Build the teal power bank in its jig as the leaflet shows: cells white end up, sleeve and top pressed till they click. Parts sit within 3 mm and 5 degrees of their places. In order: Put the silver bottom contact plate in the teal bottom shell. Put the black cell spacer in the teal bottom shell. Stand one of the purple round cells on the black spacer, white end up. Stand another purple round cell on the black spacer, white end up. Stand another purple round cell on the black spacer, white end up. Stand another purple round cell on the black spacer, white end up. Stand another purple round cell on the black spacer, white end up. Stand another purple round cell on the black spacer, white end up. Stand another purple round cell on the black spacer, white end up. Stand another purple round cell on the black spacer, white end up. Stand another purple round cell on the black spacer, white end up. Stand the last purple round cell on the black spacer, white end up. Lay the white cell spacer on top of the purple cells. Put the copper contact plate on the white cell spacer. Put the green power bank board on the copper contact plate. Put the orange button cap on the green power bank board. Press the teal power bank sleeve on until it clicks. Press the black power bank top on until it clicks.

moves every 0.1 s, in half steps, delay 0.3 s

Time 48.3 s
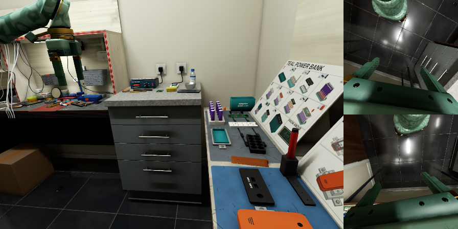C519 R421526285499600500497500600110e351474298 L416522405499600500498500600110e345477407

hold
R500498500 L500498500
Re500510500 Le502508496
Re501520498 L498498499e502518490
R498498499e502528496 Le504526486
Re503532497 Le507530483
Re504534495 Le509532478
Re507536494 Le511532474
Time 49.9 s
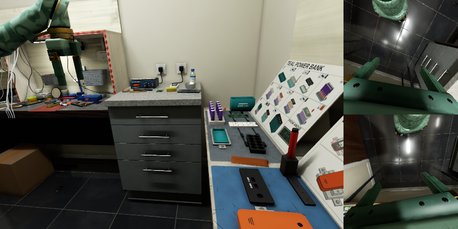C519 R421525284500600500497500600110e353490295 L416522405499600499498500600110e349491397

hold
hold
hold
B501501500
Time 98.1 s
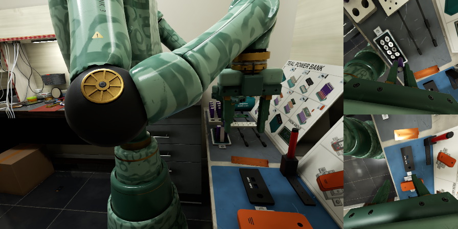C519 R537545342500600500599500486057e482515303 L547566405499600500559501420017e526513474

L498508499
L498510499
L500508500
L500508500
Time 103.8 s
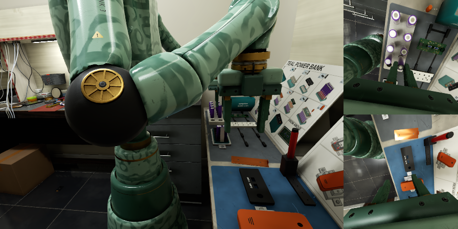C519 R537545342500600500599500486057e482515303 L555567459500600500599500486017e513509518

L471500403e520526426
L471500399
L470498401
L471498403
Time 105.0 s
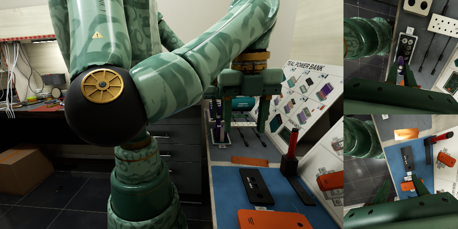C519 R537545342500600500599500486057e482515303 L541565411499600500599501486017e524515481

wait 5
L500502500
L499504497
L499506497
L501508498
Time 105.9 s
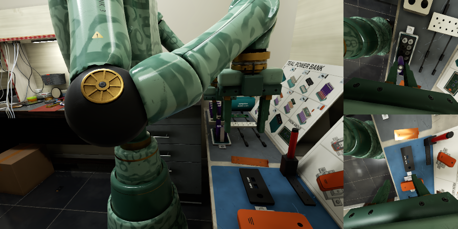C519 R537545342500600500599500486057e482515303 L541566410499600500599501486017e524516481

L500510500
L498508499
L498508499501500498500e491508496
L500508500
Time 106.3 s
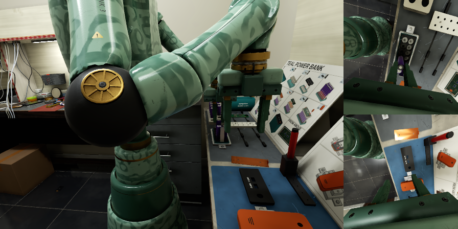C519 R537545342500600500599500486057e482515303 L541567410499600500599501486017e523516480

L500508500
L499508502
L499506502
hold
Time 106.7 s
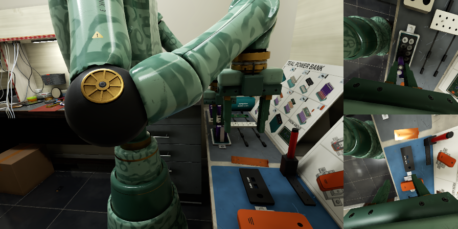C519 R537545342500600500599500486057e482515303 L541569410500600500599500486017e522518479

L500500500
hold
L500500500
L500500500500500500510
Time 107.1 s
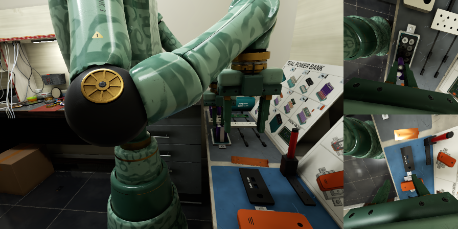C519 R537545342500600500599500486057e482515303 L541571410500600500599500485017e521518480

L500500500500500500508
hold
hold
L498492504
L499478508500502500500
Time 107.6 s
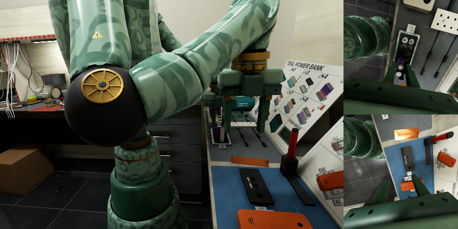C519 R537545342500600500599500486057e482515303 L541571410500600500599500485025e521518479

L503474525500506500500
L506484548500512500500
L509496571500518500500
L508500588500522500500
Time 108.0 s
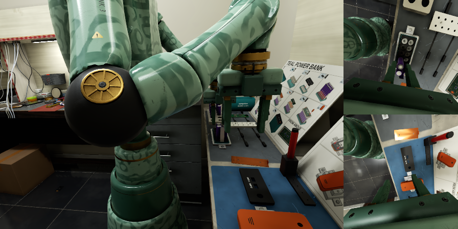C519 R537545342500600500599500486057e482515303 L541568411500600500599500484025e522517480

L509500602502524501500e478490588
L510500604502524501500
L510500604500524500503
L511498602500524500500
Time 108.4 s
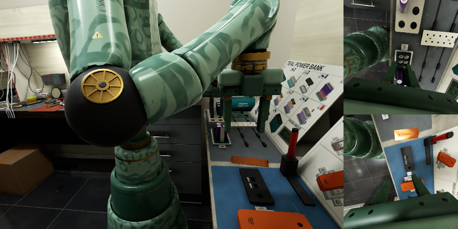C519 R537545342500600500599500486057e482515303 L543567428500600500595500470025e521515494

L509500593502522501500
L507500577502518501500
L505502554500512500500
L503506534500508500500
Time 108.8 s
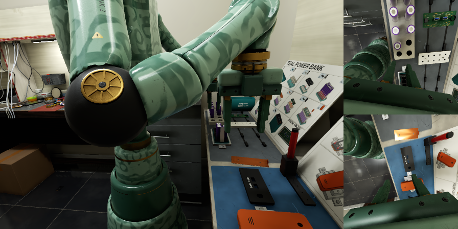C519 R537545342500600500599500486057e482515303 L546566451500600500588500453028e514511514

L502508516500504500500
L502506505
L500504500
hold
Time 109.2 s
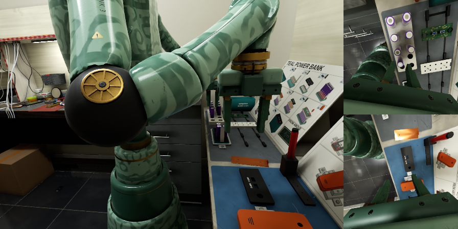C519 R537545342500600500599500486057e482515303 L547568461500600500584500446028e510507523

hold
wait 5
L499508502
L501516503
L501516503
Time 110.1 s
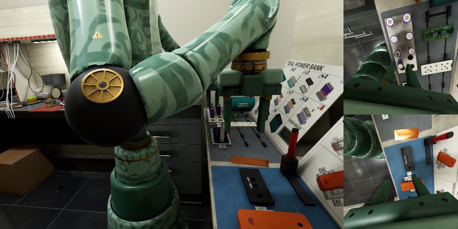C519 R537545342500600500599500486057e482515303 L547568461500600500584500446028e509507523

L500508500
hold
hold
L499500502500500500483
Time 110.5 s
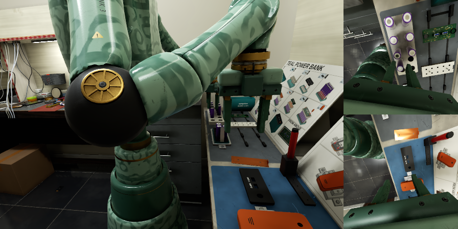C519 R537545342500600500599500486057e482515303 L547571462500600500584500445028e509508523

hold
L500500500
hold
L500496500
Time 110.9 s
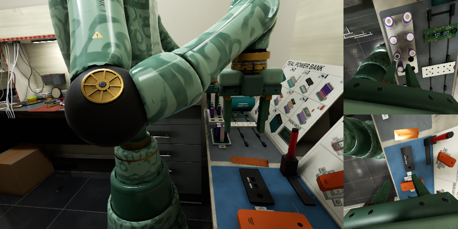C519 R537545342500600500599500486057e482515303 L547571462500600500584500445017e508508523

L500482500
L500466496500502500490
L500464470500506500500e518500484
L500472439500512500500
L503484416500516500500
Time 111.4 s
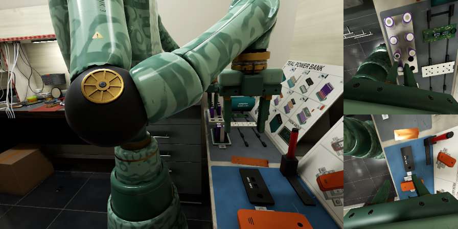C519 R537545342500600500599500486057e482515303 L547570462500600500584500446017e509507523

L504494404499518502500
L501498399500520500500
L501498394500522500500
L502498397498520499500
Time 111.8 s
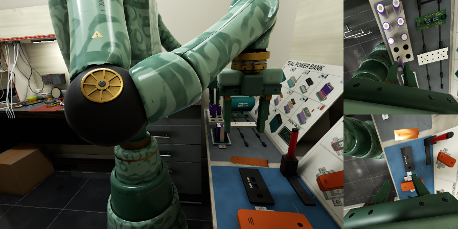C519 R537545342500600500599500486057e482515303 L547564450500600500579500439016e515509515

L501498399498520499500e521512409
L500500411498516499500
L502500429498514499500
L500502452498510499500
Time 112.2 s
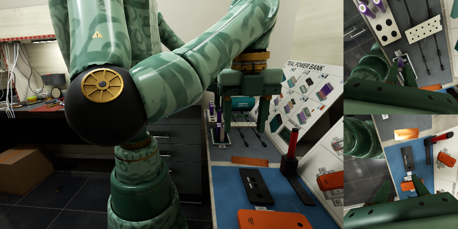C519 R537545342500600500599500486057e482515303 L548564428499600500569501427016e524512496

L500506474
L499508491500502500500
L499506497
hold
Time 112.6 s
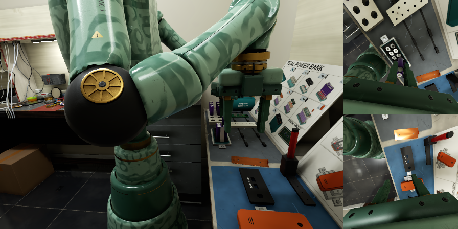C519 R537545342500600500599500486057e482515303 L548564412499600500560500420016e527513481

hold
hold
hold
hold
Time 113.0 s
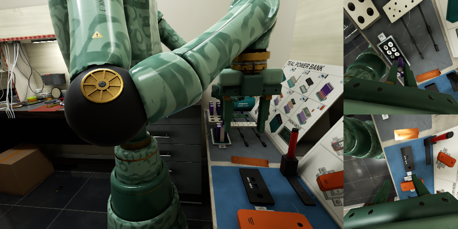C519 R537545342500600500599500486057e482515303 L548566410499600500560500420016e526513479

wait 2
L497500501
L496504500
L496506498503500499500
L498508499
L498508499
L498508499
L500508500
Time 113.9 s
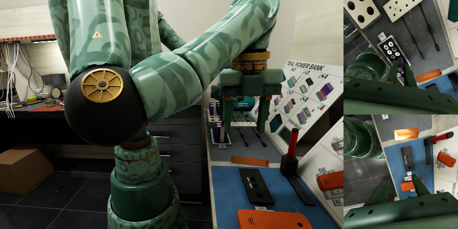C519 R537545342500600500599500486057e482515303 L548567410499600500560501420016e526513479

L500508500
L498508499
L497510501
hold
